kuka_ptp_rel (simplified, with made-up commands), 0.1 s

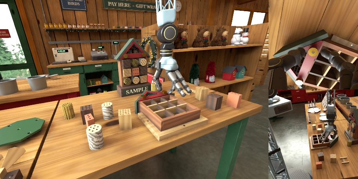R joints 22 67 -5 115 -65 -5 -126, 509 -230 96, 0 0 -100, -97 23 0, 39, tips 0 -32 176, 30 122 160, 0 30 179, -30 123 159. Torso joints 861. Base. Camera 272 388 325, 55 -77 -33, -82 -57 -5

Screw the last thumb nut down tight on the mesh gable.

PTP_REL {A1 -0.07, A2 0.00, A3 -0.07, A4 0.03, A5 0.04, A6 -0.08, A7 0.00}
GRIP(28.7)
